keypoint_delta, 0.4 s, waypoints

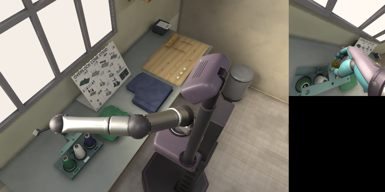R -427 1098 614, 0 100 -2, -44 2 90, 26, tips 16 25 125, 24 66 125, 5 67 126, -10 42 56, -22 42 51. Base. Camera 1363, 1 79 61, 100 -1 0

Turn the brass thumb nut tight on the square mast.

R500501498539500534470500471t500496500i500504500m501505499r500498506l500499504 B500500500
